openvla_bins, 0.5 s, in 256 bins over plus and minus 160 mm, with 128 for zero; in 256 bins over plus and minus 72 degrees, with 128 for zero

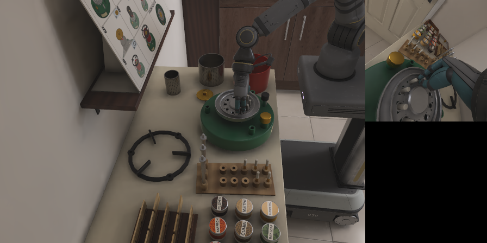R 187 -43 934, 9 69 72, -33 70 -64, 0, tips 13 32 104, 20 43 106, 5 47 105. Base. Camera 775, -9 -69 -71

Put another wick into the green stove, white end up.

126 117 114 128 128 128 18 128 124 129 128 131 129 128 132 128 128 128 128
